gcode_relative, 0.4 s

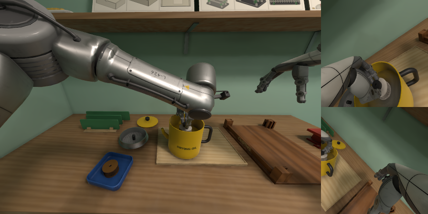R 409 -537 292, 0 0 -100, 100 0 0, 104, tips 9 -10 133, 25 112 135, 7 113 135, -11 113 131. L 508 -232 151, 1 1 -100, -99 16 -1, 21, tips 15 -30 134, 25 -68 135, 7 -67 135, -11 -43 65. Base. Head -14 24. Camera 143 -26 411, 89 -22 -41, -24 -97 0

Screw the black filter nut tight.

T1 G91 G1 X0.5 Y0.4 Z0.0
T2 G91 G1 X-0.4 Y-1.4 Z-0.3 A0.1 B0.1 C-46.2 S5.8
T2 M100 (thumb) 0.0 -4.2 -1.8
T2 M100 (index) -0.2 2.1 -0.3
T2 M100 (middle) 0.0 2.2 -0.8
T2 M100 (ring) 0.0 -1.9 -3.0
